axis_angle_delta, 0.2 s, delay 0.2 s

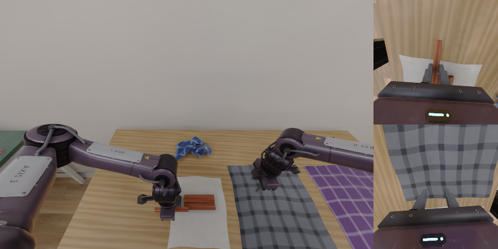R 384 -307 917, 0 0 -100, -100 0 0, 44. L 296 64 881, 0 1 -100, 100 0 0, 15. Base. Head 0 45. Camera 137 -2 1535, 70 0 -71, 0 -100 0

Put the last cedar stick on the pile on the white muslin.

right position: 0.0 0.0 0.0
left position: 0.8 -1.6 0.1; rotation: -0.98 0.11 -0.14 0.4; gripper: 1.1
base: 0.0 0.0 0.0
head: 0.1 0.0
